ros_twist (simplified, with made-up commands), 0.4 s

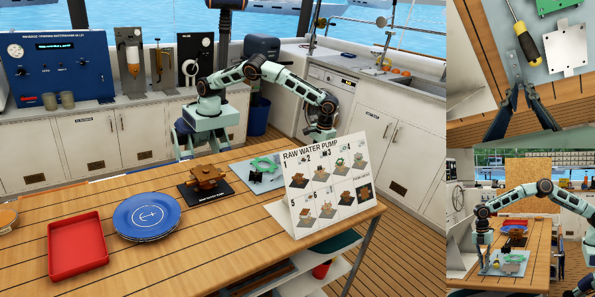R 625 252 52, 0 0 -100, -100 0 0, 16. Base. Camera 1385 -662 745, -75 43 -50, 47 88 5

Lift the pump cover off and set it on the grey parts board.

twist: {linear: {x: 0.002, y: -0.001, z: 0.177}, angular: {x: 0.00, y: 0.00, z: 0.00}}
gripper: {position: 0.016}
cmd_vel: {linear: {x: 0.000, y: 0.000}, angular: {z: 0.000}}
